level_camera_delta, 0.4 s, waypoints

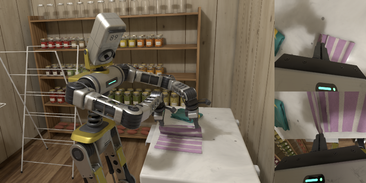R 118 595 1257, 16 91 37, -23 40 -89, 2. L 307 591 1206, 25 95 17, -24 23 -94, 3. Base. Camera 1535, -1 30 95, 100 4 0

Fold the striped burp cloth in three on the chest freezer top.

R500501502500500500503 L500500502500500500502
